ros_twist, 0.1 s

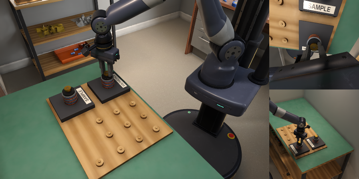R 428 -342 107, 0 1 -100, 20 -98 -1, 27. Base. Camera 885 209 656, -56 -48 -68, -66 75 1

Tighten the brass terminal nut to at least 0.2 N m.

twist: {linear: {x: 0.000, y: 0.000, z: 0.000}, angular: {x: 0.01, y: -0.02, z: -1.95}}
gripper: {position: 0.013}
cmd_vel: {linear: {x: 0.000, y: 0.000}, angular: {z: 0.00}}
